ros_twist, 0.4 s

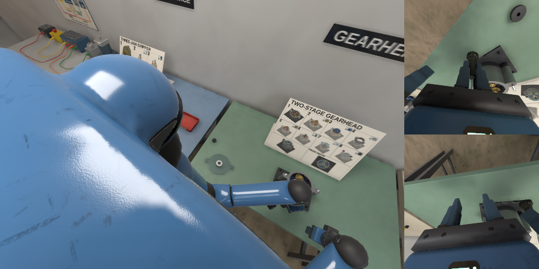R 445 -215 92, 31 0 -95, -35 93 -11, 50. L 453 -69 98, 23 -16 -96, 53 85 -1, 15. Base. Head 52 57. Camera 72 56 852, 34 43 -84, 79 -61 0

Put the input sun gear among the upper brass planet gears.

right_twist: {linear: {x: 0.000, y: 0.000, z: 0.000}, angular: {x: 0.00, y: 0.00, z: 0.00}}
right_gripper: {position: 0.050}
left_twist: {linear: {x: 0.192, y: 0.023, z: 0.135}, angular: {x: 0.07, y: -0.03, z: -0.17}}
left_gripper: {position: 0.000}
cmd_vel: {linear: {x: 0.000, y: 0.000}, angular: {z: 0.000}}
head: {pan: 0.00, tilt: 0.00}
